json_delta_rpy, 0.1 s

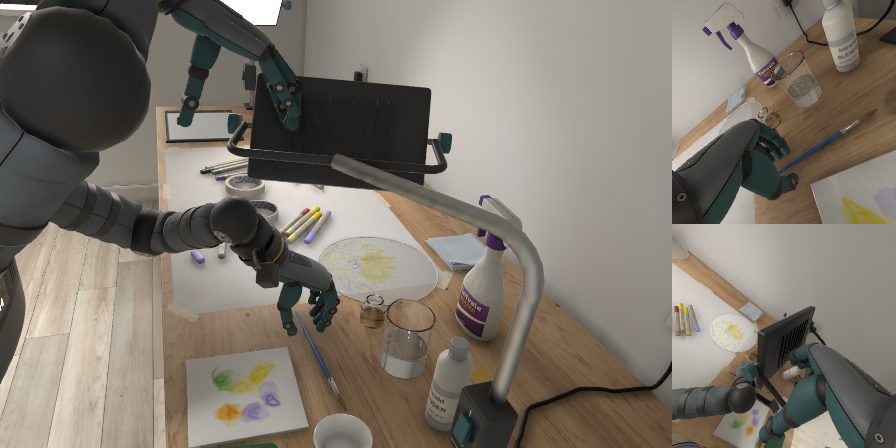R 377 65 1108, 0 0 -100, 100 0 0, 96, tips 15 -12 123, 21 106 124, 4 106 125, -13 107 122, -28 104 102. L 481 73 769, 2 0 -100, -100 -7 -2, 29, tips 15 -24 125, 21 -67 126, 4 -68 125, -13 -68 122, -28 -70 109. Camera 298 -516 1292, 30 82 -48, 95 -30 8

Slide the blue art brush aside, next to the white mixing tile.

{"left": {"position": {"x": 0.9, "y": -0.1, "z": -1.6}, "grip": 0.28, "thumb": {"thumb_x": 0.0, "thumb_y": 2.5, "thumb_z": 0.5}, "index": {"index_x": 0.5, "index_y": -1.4, "index_z": 0.0}}}
